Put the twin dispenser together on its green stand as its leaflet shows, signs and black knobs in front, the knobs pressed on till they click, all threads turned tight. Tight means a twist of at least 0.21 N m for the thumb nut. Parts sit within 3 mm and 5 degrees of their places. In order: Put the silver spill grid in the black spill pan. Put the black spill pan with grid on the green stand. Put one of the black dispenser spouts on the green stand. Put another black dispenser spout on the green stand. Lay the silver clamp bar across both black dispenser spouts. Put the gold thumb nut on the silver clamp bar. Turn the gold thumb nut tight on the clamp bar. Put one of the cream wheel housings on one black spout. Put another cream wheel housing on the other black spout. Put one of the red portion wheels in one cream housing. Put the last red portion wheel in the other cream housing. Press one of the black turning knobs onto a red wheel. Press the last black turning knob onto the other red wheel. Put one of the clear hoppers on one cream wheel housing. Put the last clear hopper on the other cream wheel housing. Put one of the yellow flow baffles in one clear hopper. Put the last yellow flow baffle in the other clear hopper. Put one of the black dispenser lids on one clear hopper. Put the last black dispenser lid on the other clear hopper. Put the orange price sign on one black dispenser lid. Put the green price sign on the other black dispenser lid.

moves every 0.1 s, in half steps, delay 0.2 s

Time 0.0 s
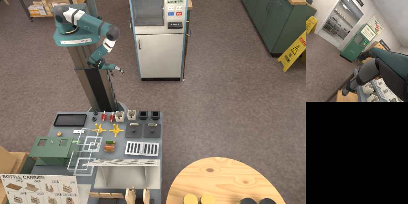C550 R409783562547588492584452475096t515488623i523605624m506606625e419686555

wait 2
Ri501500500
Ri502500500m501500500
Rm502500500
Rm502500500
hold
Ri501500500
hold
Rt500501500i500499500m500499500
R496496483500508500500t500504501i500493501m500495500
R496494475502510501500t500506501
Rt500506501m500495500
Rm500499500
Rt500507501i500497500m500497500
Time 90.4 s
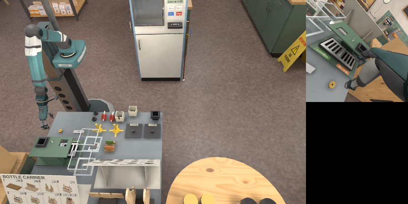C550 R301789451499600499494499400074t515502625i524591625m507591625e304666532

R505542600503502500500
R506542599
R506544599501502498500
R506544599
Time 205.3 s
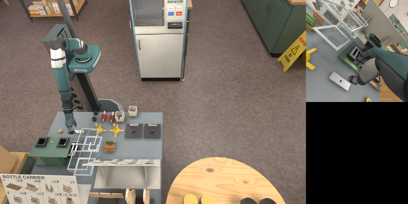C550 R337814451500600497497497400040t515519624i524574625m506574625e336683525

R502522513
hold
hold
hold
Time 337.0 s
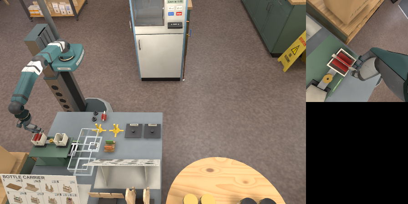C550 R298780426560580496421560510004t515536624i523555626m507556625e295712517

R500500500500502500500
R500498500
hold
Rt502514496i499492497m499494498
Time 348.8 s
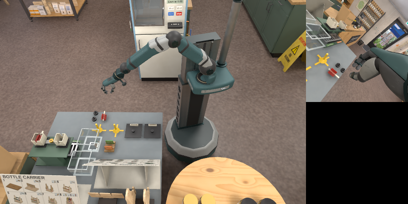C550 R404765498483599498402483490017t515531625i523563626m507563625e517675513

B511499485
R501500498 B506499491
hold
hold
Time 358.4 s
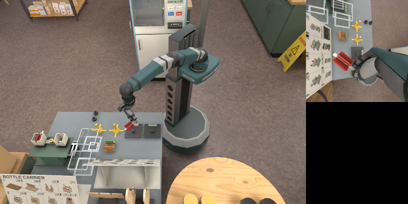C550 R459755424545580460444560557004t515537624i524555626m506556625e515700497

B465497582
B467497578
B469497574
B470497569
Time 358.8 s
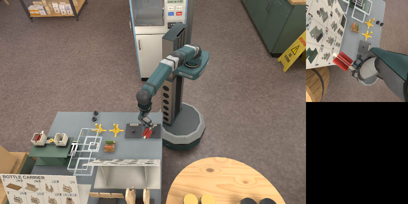C550 R484755414553580472432560541004t515537624i524555626m506556625e520700498

B472498563
B475498557
B478498552
B481498546
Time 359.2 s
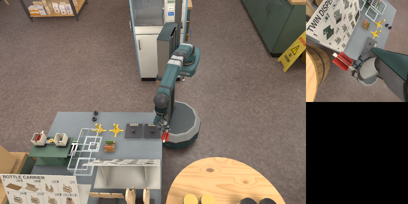C550 R506755409558580484425560526004t515537624i524555626m506556625e524700499

R499498502 B484499538
R497498500 B487499530
B490499524
B494499516
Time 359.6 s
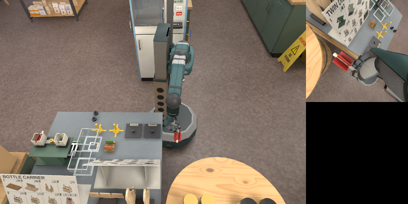C550 R519755409560580491422560517004t515537624i524555626m506556625e527700501

R497500500 B497499508
B497499503
B493499502
B487499502
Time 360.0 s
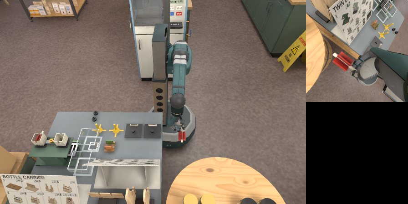C550 R525755410560580495421560513004t515537624i524555626m506556625e527700501

B481499500
B475499498
B469499496
B463500495
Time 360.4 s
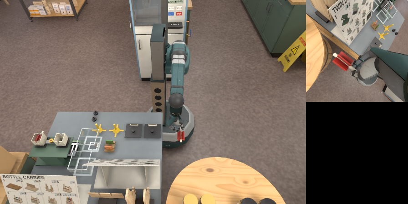C550 R522755410560580495421560511004t515537624i524555626m506556625e524700502

B458500494
B453500495
B449500496
B444501496
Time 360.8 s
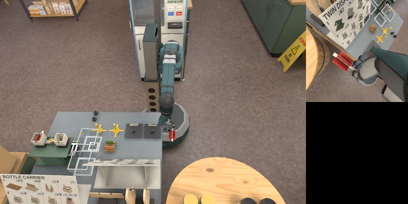C550 R509755412560580496421560511004t515537624i524555626m506556625e509700503

B440501497
B436501498
B433501500
B430501500
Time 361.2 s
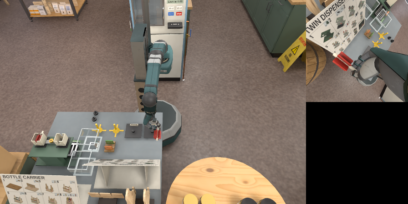C550 R487755413560580496421560511004t515537624i524555626m506556625e487700505

B427501502
B425501503
B424501504
B423501504
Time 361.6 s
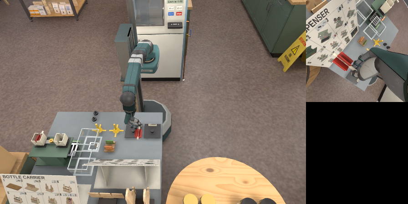C550 R459755416560580496421560510004t515537624i524555626m506556625e459700507

B423501505
B422500506
B422500507
B422500505
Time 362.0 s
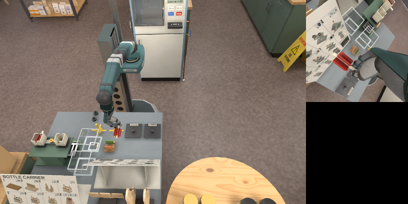C550 R428755419560580497421560510004t515537624i524555626m506556625e428700510

B424500504
B426500505
B429500504
R503500500i497488495 B431500504
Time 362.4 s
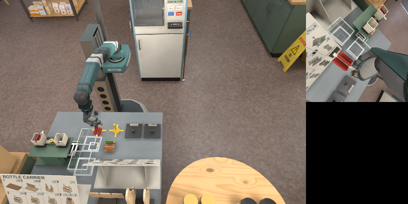C550 R399755421560580497421560509004t515537624i524555626m506556625e397700512

B433500504
B436500504
B441500503
B445500503
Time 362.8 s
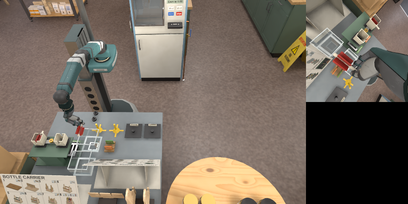C550 R372755423560580498420560508004t515537624i524555626m506556625e369701514

B450500503
B455500503
B460500502
B465500502
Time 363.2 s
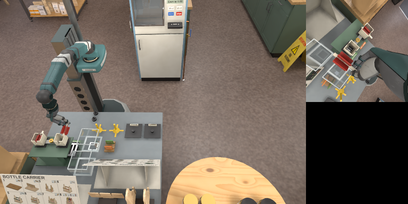C550 R350755424560580499420560507004t515537624i524555626m506556625e347701515

B470500502
B476500501
B482500501
B488500500
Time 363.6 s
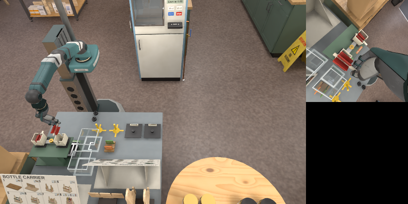C550 R336755425560580499420560507004t515537624i524555626m506556625e332701516

hold
hold
hold
hold
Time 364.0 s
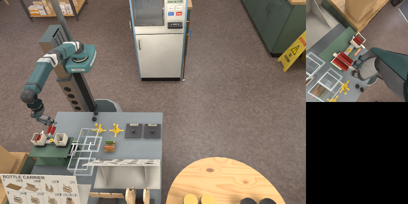C550 R331755425560580499420560507004t515537624i524555626m506556625e327701516

hold
R506534500
R513568501
R517586502
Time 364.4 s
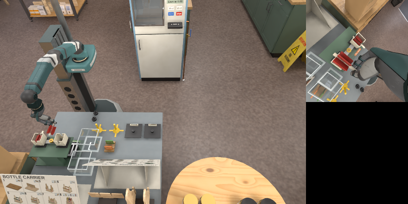C550 R331755425560580499420560507004t515537624i524555626m506556625e327701516

R516578500
R510550501500500500500
R503520500
hold
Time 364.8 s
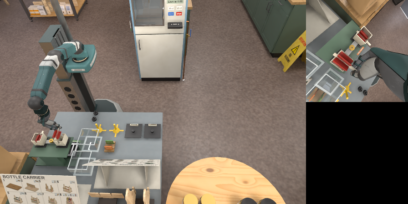C550 R334770425560580499420560507004t515537624i524555626m506556625e328701516

hold
hold
hold
hold
hold
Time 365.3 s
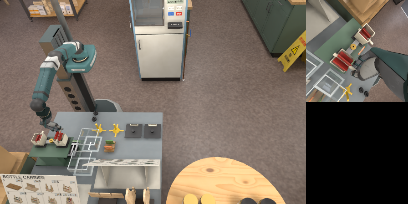C550 R334773425560580499420560507004t515537624i524555626m506556625e328702515

hold
R500504500497500500500
R499508502
R499512502497500500500
R500516500497500500500
R500524500
R500532500
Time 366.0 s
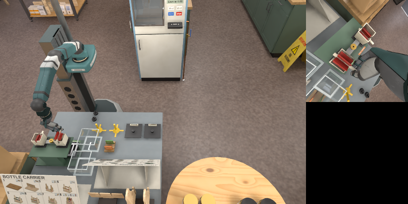C550 R334774425560580498420560506004t515537624i524555626m506556625e328701516

R500538500
R500534500
R500520500
hold
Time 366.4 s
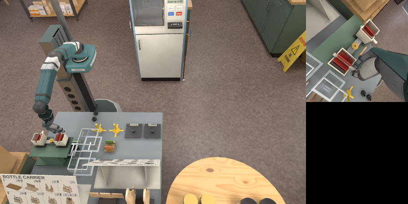C550 R334781425560580498420560505004t515537624i524555626m506556625e328703515

R500500500
hold
Rt501514495i498491496m500495498
Rt500505499i499497499m500498499
Rt500499500i500501500m500501500
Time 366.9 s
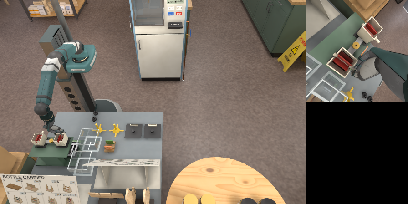C550 R334783425560580498420560505004t515537624i524555626m506556625e328703515

Rt500497500i500503500m500503500
Rt500496500i500505500m500505500
Rt501495500i500508500m500506500
Rt501497500i500505500m500504500
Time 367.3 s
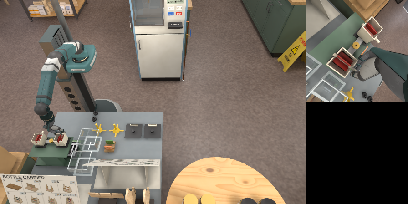C550 R334783425560580498420560505008t515534624i524557626m506558625e328703515

hold
R499496502
R487482502
R477464501
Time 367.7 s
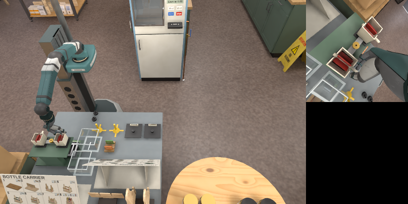C550 R334783425560580498420560505018t515530624i524563626m506563625e328703515

R480446501
R493440502
R500458500
hold
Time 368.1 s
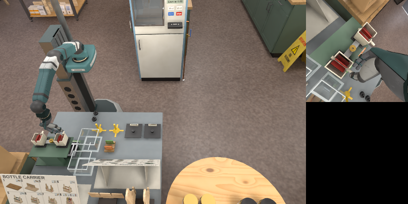C550 R331777425560580497420560505018t515530624i524563626m506563625e327701516

R500500500
hold
hold
Rt499495501i500506501m500497498
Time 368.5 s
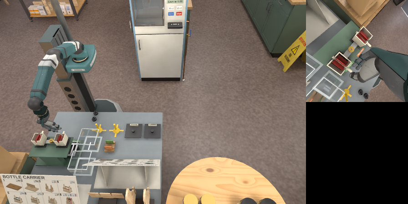C550 R331771425560580498420560505018t515530624i524563626m506563625e327699517

Rt499483503i498520503m499485486
Rt499469501i496532501m499482469
Rt500465498i493533497m499485459
Rt501474496i494522495m501495466
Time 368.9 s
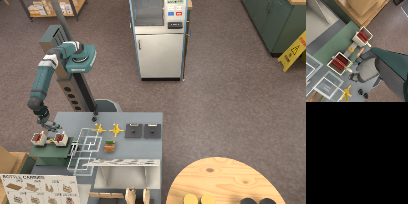C550 R331771425560580498420560505030t514520627i523577628m506553616e327699517

Rm501500482
Rm501501493
Ri499503499
hold
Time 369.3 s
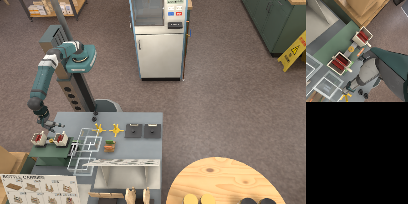C550 R331771425560580498420560505069t515489623i516602625m506544576e327699517

hold
hold
R516512524492494501500t500513501i500492501
R530524550480490501500t500516501i500488501
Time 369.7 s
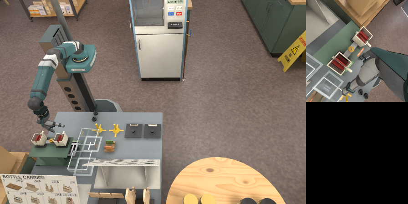C550 R331771425560580498420560505071t515488623i515605624m506544575e327699517

R541530571475488502500t500514501i500486501
R546534581472486502500t500512500i500487500
R549542586470484500500t500506500i500488500
R551542590469482502500t500506500i500495500
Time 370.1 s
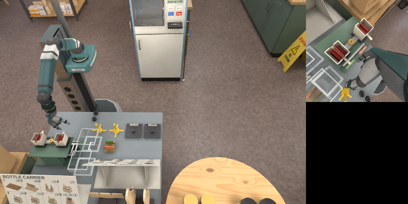C550 R337776435560579491420559491048t515504624i515591625m506544575e329685525

R550542592469482502500t499500500
R550544589469480502500t500505500i500496500m500500499
R551544585470482500500t500501500i500498500m500499500
R551544582470482500500t500504500i500495500
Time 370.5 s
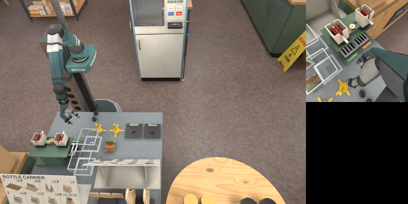C550 R348785453561577481422554468039t515510624i515583625m506544574e333671539

R553542576469480499500t500501500i499500500
R554542569469480499500i500501500
R555542562469480499500m500501500
R557542556470480498500
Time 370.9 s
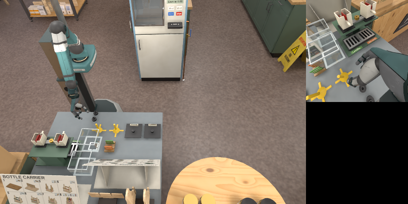C550 R358794469564572473428544446033t515513624i515580625m506543575e337667543

R560542553470478498500
R560542550470478498500
R558540549469480496500
R557540547470480495500
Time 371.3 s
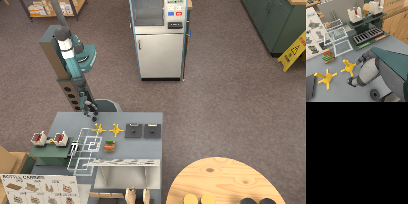C550 R369802480569565469438531428034t515513624i515581625m506544574e344673537

R558540546470480495500
R560542547468478494500
R560542547470478492500
R558542546470480492500
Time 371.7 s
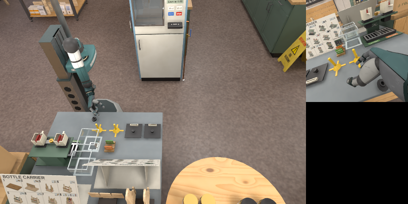C550 R381810490576556467451516415034t515513624i515581625m506544575e355688528

R548536539474482493500
R527520524486490495500
R512506508
hold
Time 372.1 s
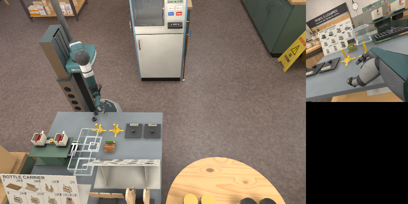C550 R391817498582547467463500407034t515513624i515581625m506544575e368709522

hold
R500500500
hold
B493500500
B479500500
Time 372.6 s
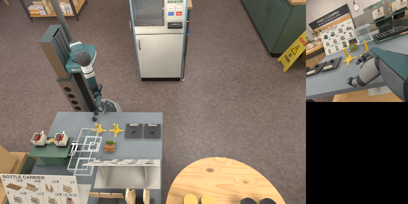C550 R392818499583546468464500407034t515513624i515581625m506544575e369711522

R497498500498500499500 B462500500
B451500500
B446500500
B449500500
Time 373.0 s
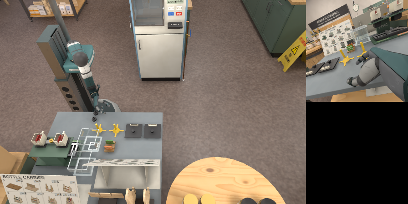C550 R384818499583546467463500407034t515513624i515581625m506544575e361711522

B459500500
B475500500
hold
hold
